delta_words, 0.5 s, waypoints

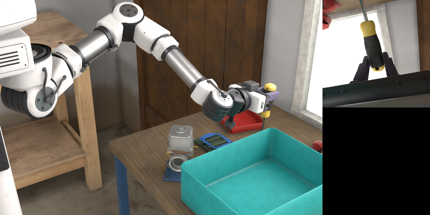R 298 572 1159, 75 17 64, -65 0 76, 31. Base. Camera 758, -1 47 88, 100 3 0

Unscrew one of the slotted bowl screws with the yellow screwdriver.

R left 19 down 10 near 16 tipnear 6 tipleft 8 close 31 B500500500
